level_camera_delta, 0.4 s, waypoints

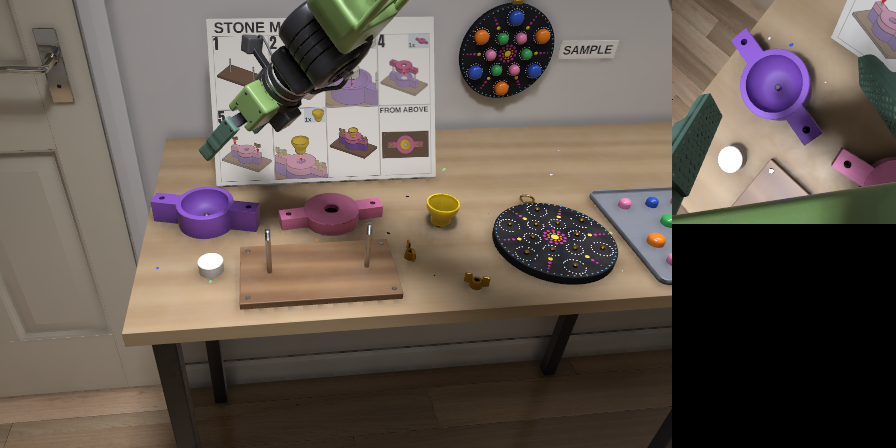R -147 440 797, -58 75 31, 52 5 85, 104. Base. Camera 605, 2 60 80, 100 -3 0

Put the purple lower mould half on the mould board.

R441574499504493497500 B500500500
